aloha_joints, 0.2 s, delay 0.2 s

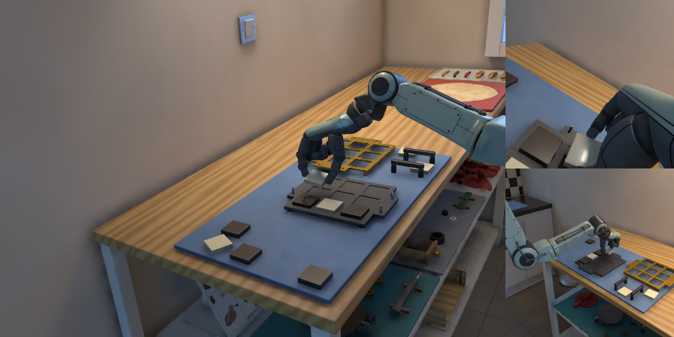R joints 14 10 96 22 -66 -17, 659 -42 75, 13 17 -98, 99 7 14, 27, tips 20 24 148, 20 87 149, 8 53 78, -13 50 69. Torso joints 781. Camera 101 884 559, 58 -71 -39, -79 -60 -9
[0.247, 0.169, 1.682, 0.385, -1.145, -0.300, 0.23, 0.020, 0.024, 0.148, 0.020, 0.087, 0.149, 0.008, 0.053, 0.078, -0.013, 0.050, 0.069, 0.781]

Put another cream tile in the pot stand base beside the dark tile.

[0.244, 0.165, 1.673, 0.382, -1.131, -0.301, 0.10, 0.021, 0.031, 0.148, 0.019, 0.080, 0.149, 0.008, 0.053, 0.078, -0.013, 0.051, 0.069, 0.781]
